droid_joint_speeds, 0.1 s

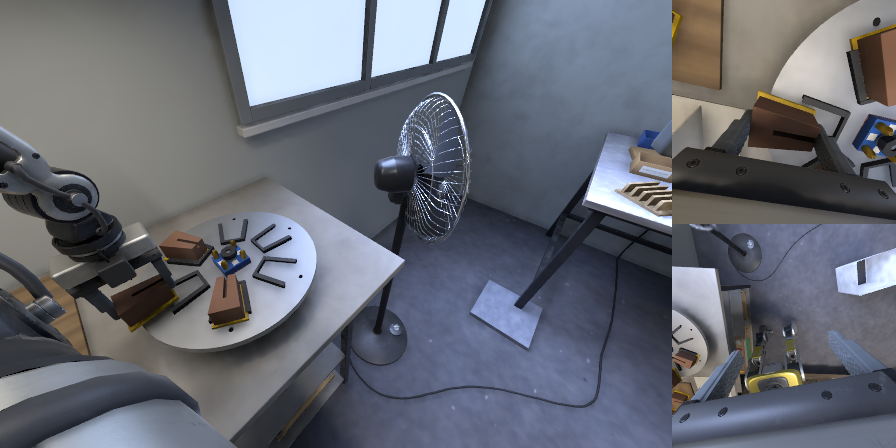R joints 149 32 -117 94 -42 97 -127, 376 -148 1286, 0 0 -100, 0 -100 0, 110. L joints -1 143 -58 135 -55 22 64, 175 449 979, 0 0 -100, 96 -27 0, 73. Torso joints 469. Base. Head 28 41. Camera 115 40 1351, 67 36 -65, 47 -88 0

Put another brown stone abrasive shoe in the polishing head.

[0.00, 0.00, 0.00, 0.00, 0.00, 0.00, 0.00, 0.00, -0.01, 0.00, 0.00, 0.00, 0.00, -0.01, 0.00, 0.42, -0.001, 0.000, 0.000, 0.00, 0.00, 0.00]
